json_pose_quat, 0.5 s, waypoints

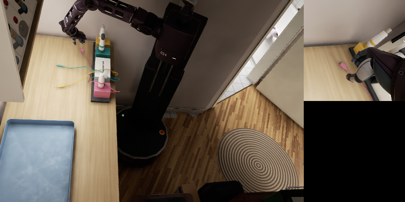R 14 -585 98, -1 -6 -100, -86 50 -2, 36, tips 12 15 104, 20 64 105, 5 63 105, -8 33 56, -18 33 50. Base. Camera 1213 37 1290, -64 -2 -77, -32 92 24
{"arm": {"position": [0.014, -0.585, 0.098], "rotation": [0.021, 0.498, -0.867, 0.022], "gripper": 0.036, "thumb": [0.012, 0.015, 0.104], "index": [0.020, 0.064, 0.105], "middle": [0.005, 0.063, 0.105], "ring": [-0.008, 0.033, 0.056], "little": [-0.018, 0.033, 0.050]}, "base": [0.000, 0.000, 0.000]}

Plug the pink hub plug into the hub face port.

{"arm": {"position": [-0.016, -0.574, 0.036], "rotation": [0.027, 0.403, -0.915, 0.012], "ring": [-0.008, 0.034, 0.055], "little": [-0.017, 0.033, 0.050]}}
